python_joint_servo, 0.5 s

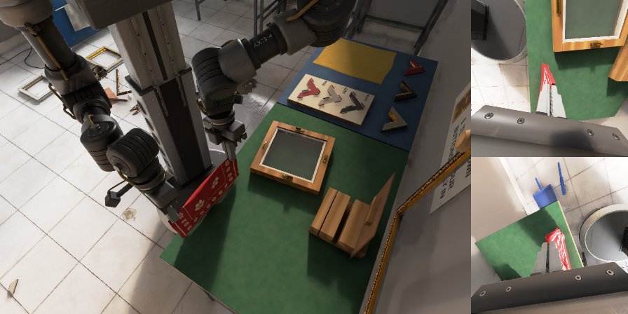R joints -13 -1 5 118 -31 -89 -72, 375 -246 136, 28 -2 -96, -95 -13 -28, 2. L joints 65 -10 -118 98 -74 -39 121, 324 -23 136, 20 -2 -98, 97 16 19, 2. Torso joints 917. Base. Camera 695 -269 741, -48 34 -81, 63 77 -5
right.servo_j([-0.219, -0.025, 0.095, 2.063, -0.539, -1.557, -1.255])
right.gripper.move(0.002)
left.servo_j([1.129, -0.171, -2.060, 1.719, -1.289, -0.686, 2.109])
left.gripper.move(0.002)
torso.move(0.917)
base.move(0.000, 0.000, 0.000)

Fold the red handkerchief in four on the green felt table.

right.servo_j([-0.220, -0.025, 0.094, 2.064, -0.539, -1.556, -1.254])
right.gripper.move(0.001)
left.servo_j([1.130, -0.173, -2.059, 1.722, -1.293, -0.686, 2.114])
left.gripper.move(0.001)
